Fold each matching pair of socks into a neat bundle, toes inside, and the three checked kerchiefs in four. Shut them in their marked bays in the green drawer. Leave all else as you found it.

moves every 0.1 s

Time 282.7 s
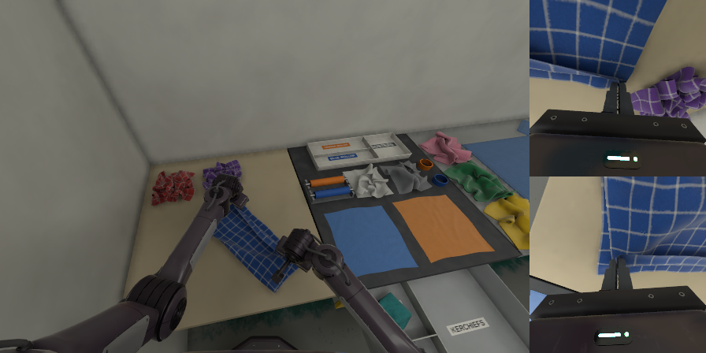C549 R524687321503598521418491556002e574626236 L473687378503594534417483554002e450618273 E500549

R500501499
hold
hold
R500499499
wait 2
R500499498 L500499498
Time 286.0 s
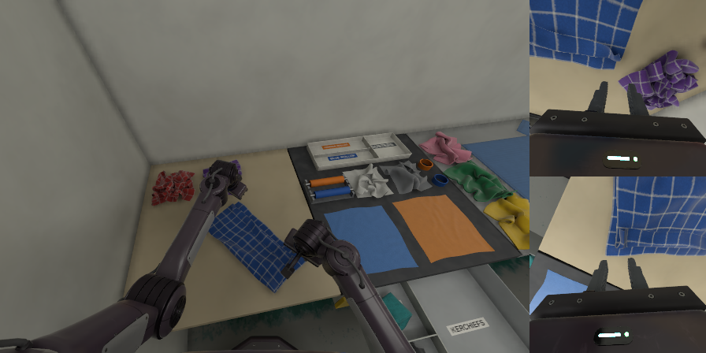C549 R530674320503598521418490556032e569627230 L473674381503594534417483554032e450617274 E500549

hold
R494507497497503500494 L497505495500502499500
R488514494494506500500 L494510492500504499500
R485516493493508500500 L493513490500504499500
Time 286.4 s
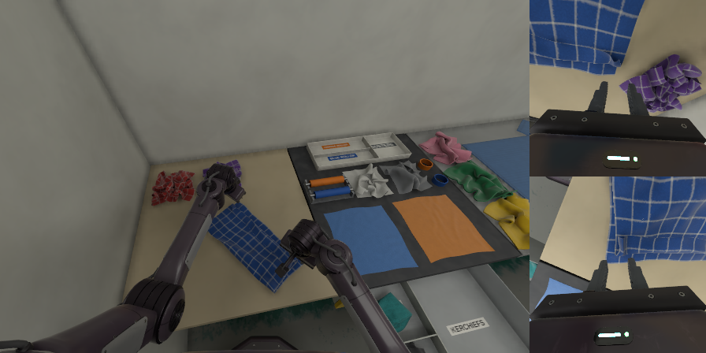C549 R527678319504599515421494561032e567627231 L471677379505594534419484557032e449618272 E500549

R485515493493508501500 L492513490500504499500
R486515494493508501500 L492513490500504499500
R487515493494507501500 L494511491500503499500
R492509496496504500500 L497506494500502499500
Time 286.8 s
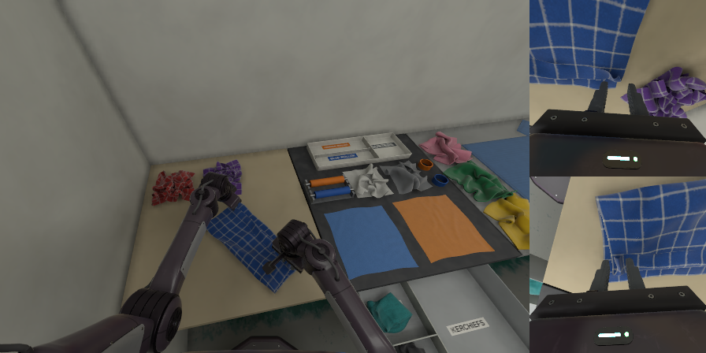C549 R521685316504600504428500570026e562628234 L468683375508594533422486561032e448620268 E500549

hold
L500499499
R501500498
hold
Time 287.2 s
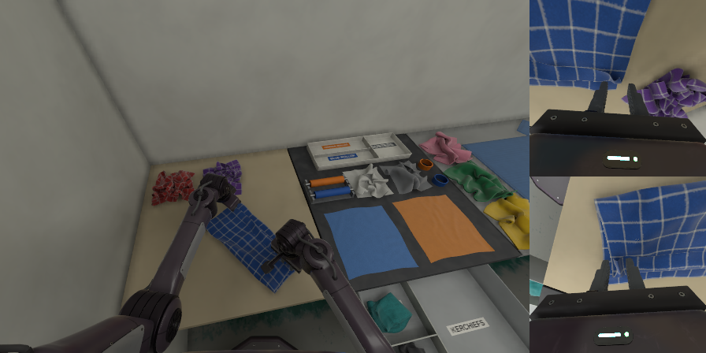C549 R521685316504600504429500570026e561628235 L468683375509594533422486561032e448621268 E500549

hold
hold
R501500499
hold
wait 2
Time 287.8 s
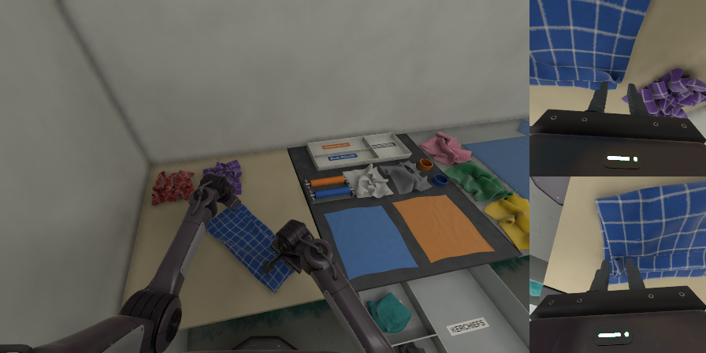C549 R521685316504600504429500570026e561628235 L468683375509594533422486561032e448621268 E500549

R500502499 L501503499
R500506499 L501507499
R501507500 L501509499
R501507500 L501509499
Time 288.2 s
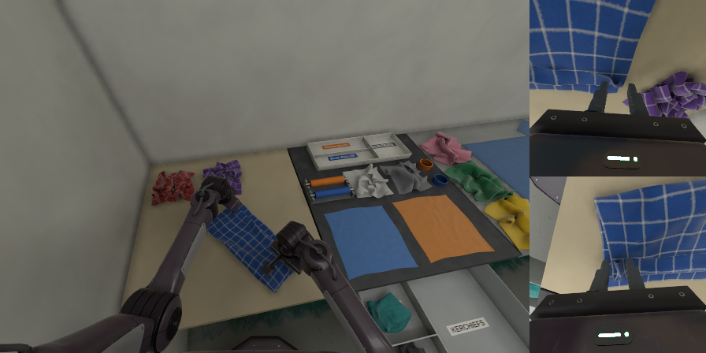C549 R521688317504600504429500570026e561628235 L469686375509594533422486561032e448620268 E500549

R500507499 L501509499
R500507499 L500508499
L500504499
L500501499
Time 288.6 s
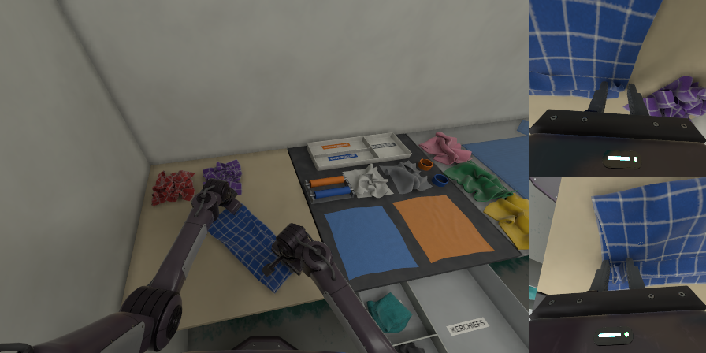C549 R521690317504600504429500570026e562628236 L469689375509594533422486561032e448620269 E500549

hold
hold
R500500499500500500497 L500499499500500500497
hold
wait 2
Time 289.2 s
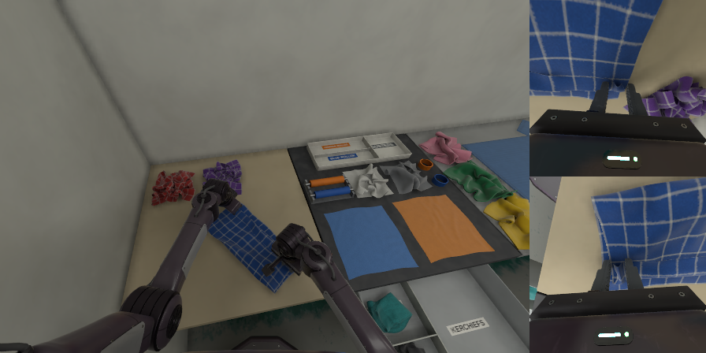C549 R521691317504600504429500570023e562628236 L469689375509594533422486561029e448620269 E500549

R500499499500500500497 L500499499500500500497
hold
R500499499500500500497 L500499499500500500497
hold
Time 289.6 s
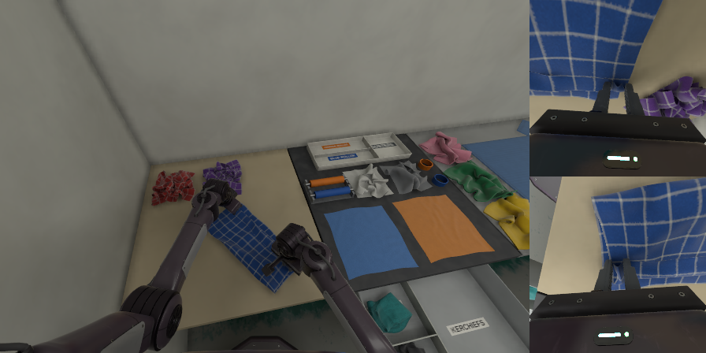C549 R521690317504600503429500570017e562628236 L469689375509594533422486561023e448620269 E500549

R500499499500500500497 L500499499500500500497
hold
R500500499501500500497 L500499499501500500497
hold
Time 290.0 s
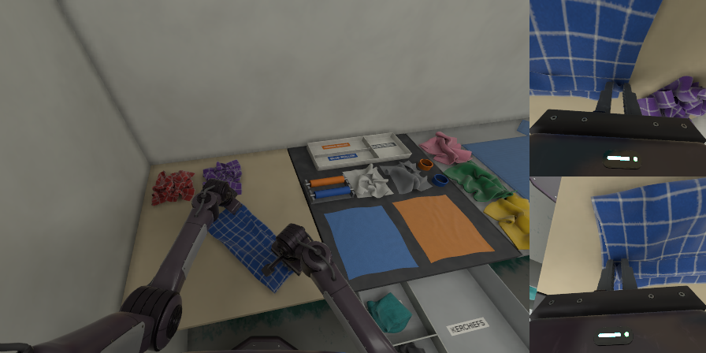C549 R521691316504600504429500570011e562628236 L469689375509594533422486561017e448620269 E500549

R501499499500500500497 L500499498500500500497
hold
R500499499500500500497 L500499499500500500497
hold
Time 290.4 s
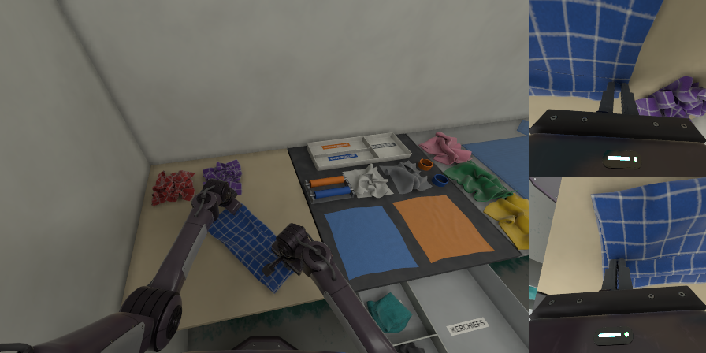C549 R521690317504600504429500570002e562628236 L469689375509594533422486561011e448620269 E500549

R500500499 L500499499500500500497
hold
L500499499500500500497
hold
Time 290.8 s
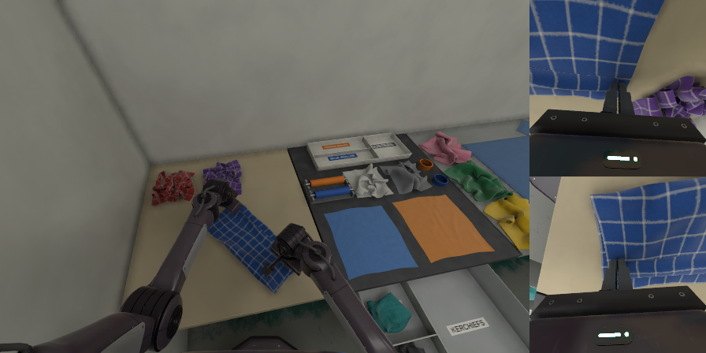C549 R521690317504600504429500570002e562628236 L469689375509594533422486561002e448620269 E500549

hold
hold
R502495500498500501500 L498497501499500502500
R503490501497500502500 L498495501497500503506
R503488501497500502500 L498494502496499502500
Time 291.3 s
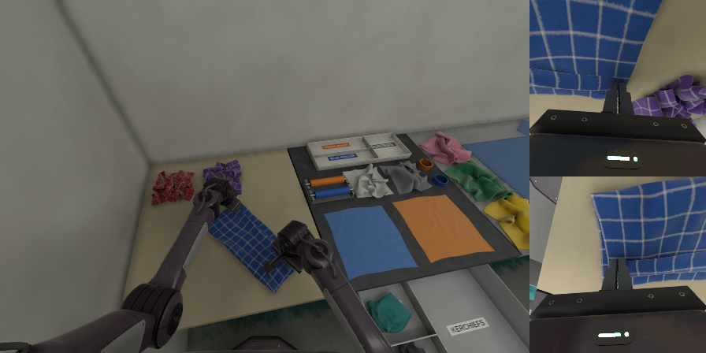C549 R521688318502600502428500570002e559628235 L469688375507595530423486562002e448619271 E500549

R504488500497500502500 L499495501496499502500
R505489500497501502500 L499494501497500503500
R505489500497501502500 L499494501497500503500
R507490503 L499494501
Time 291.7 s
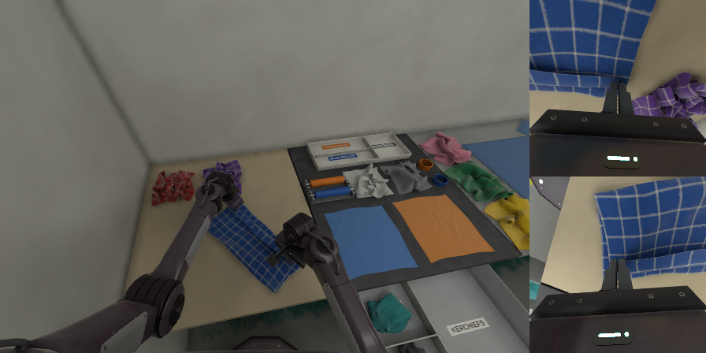C549 R522683319498600499429499570002e553628234 L469687375505597524423488562002e449617274 E500549

R509492505 L500493503
R510493507499500500500 L501494503
R511494507 L501495503
R511501506 L501498503
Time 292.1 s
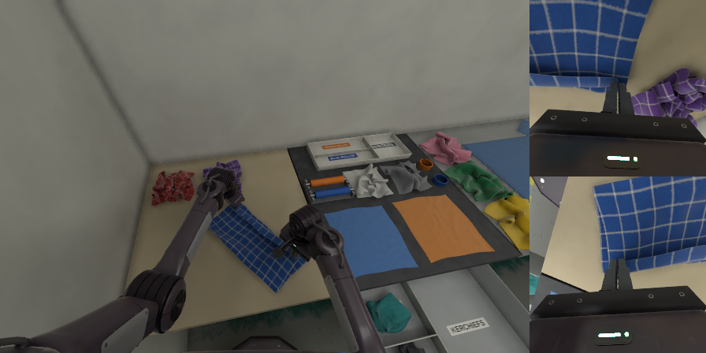C549 R526680322497600498429499570002e551628236 L470685376504597524423488562003e450616275 E500549

R510508506 L501500503
R511511506 L501501503
R511511506 L501502503
R509512505 L501504503
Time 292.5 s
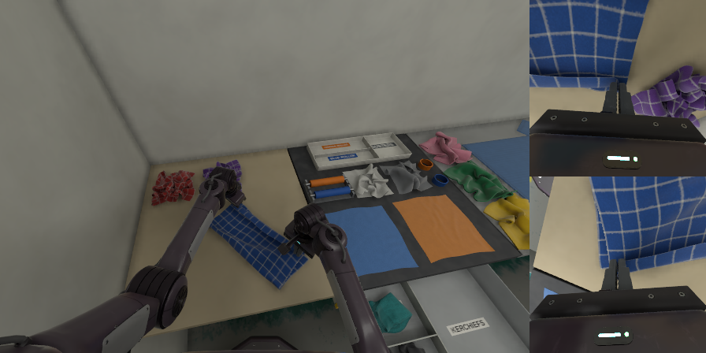C549 R529684326497600498429499570002e552628239 L471686377504597524423488562003e450615277 E500549

R507512503 L501504503
R505508500 L500502503
hold
L498499500
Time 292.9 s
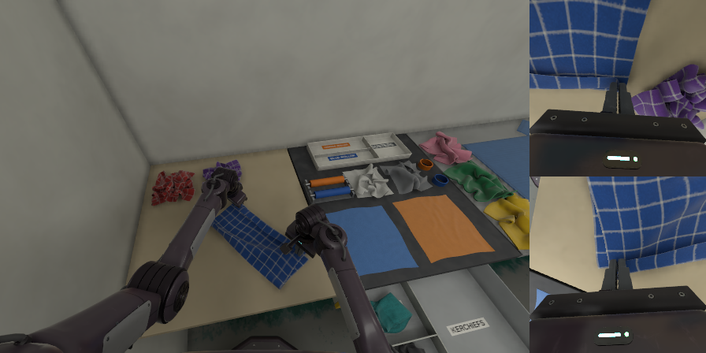C549 R531688327497600498429499570002e553628240 L472687378504597524423488562003e451614278 E500549

hold
hold
R500496495501500498500 L496494498
R496489491503499497500 L492487494
R493484487504499497500 L490483490502500501500
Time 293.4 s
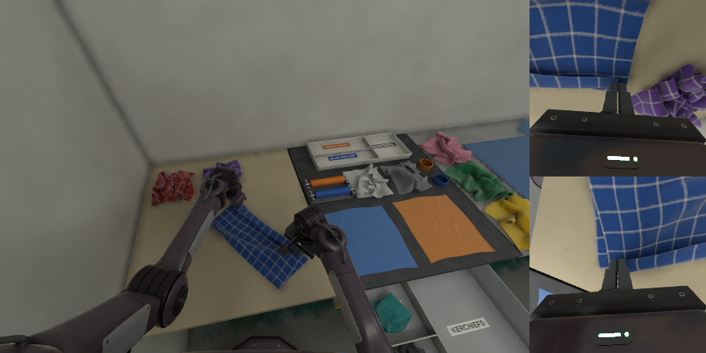C549 R529685325498600501428498569002e554628238 L471685377504597524423488562003e450616276 E500549

R492482486505499497500 L490482490
R493482486505499496500 L490482490502500500500
R493483487505499496500 L490483491502500500500
R491483485505499497500e511499495 L488483489502500501500
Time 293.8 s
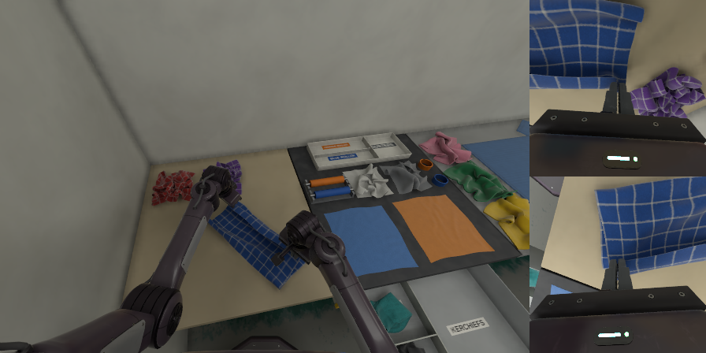C549 R526678321503600509426496568002e561628234 L468678373505596526423487562003e448620269 E500549

R488481482505500498500e511499494 L485481485502500501500
R487481479505500497500 L483480482502500500500
R486481477505500497500 L483480481502500500500
R486481478505500497500 L483480481502499501500
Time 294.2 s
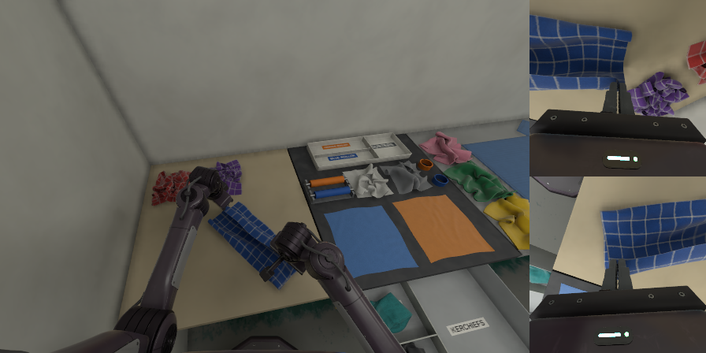C549 R519669313506598518426492567002e568627232 L462670366505596528423486562003e447624260 E500549

R486481479505501497500 L483480482502499501500
R486485479504501498500 L482484482502500500500
R485490479503500498500 L482489481
R484493478502500498500 L481492479
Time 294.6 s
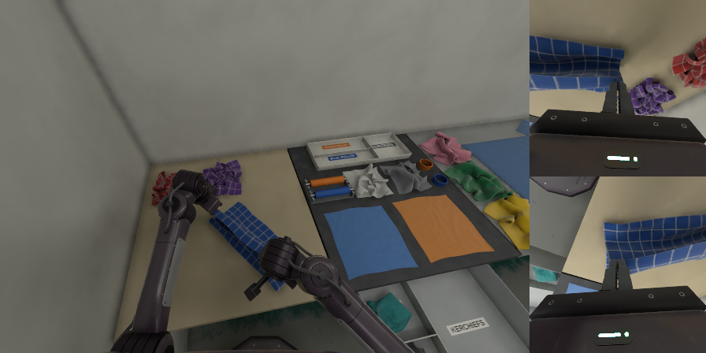C549 R512663305508597525426489566002e575626235 L455663357505595530422485561003e447626252 E500549

R484494477502501498500 L481493479
R484494477502500499500 L481493480
R485493478502500499500 L481493480
R494497488 L490497489
